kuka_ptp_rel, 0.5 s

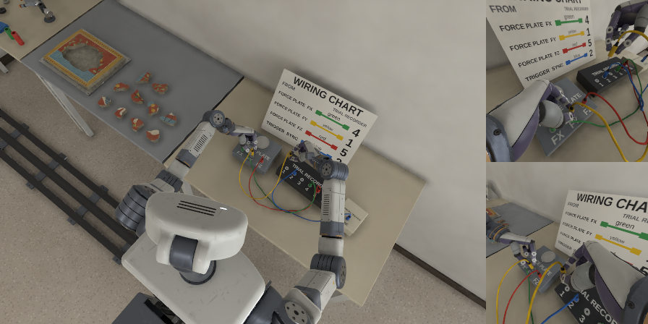R joints 41 9 -36 75 61 -61 15, 610 59 955, -27 57 -77, 89 45 2, 0, tips 14 37 124, 16 58 125, 6 45 63, -10 43 57, -21 42 51. L joints 22 20 1 75 64 -78 -12, 572 222 861, -24 -59 -77, -95 32 5, 1, tips 14 -35 125, 17 -55 126, 7 -45 63, -10 -43 56, -22 -42 51. Torso joints 771. Base. Camera 12 -135 2087, 36 26 -90, 61 -79 2

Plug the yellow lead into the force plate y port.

L: PTP_REL {A1 0.18, A2 -0.15, A3 -0.05, A4 -1.48, A5 0.11, A6 0.61, A7 -1.20}
L: GRIP(0.0)
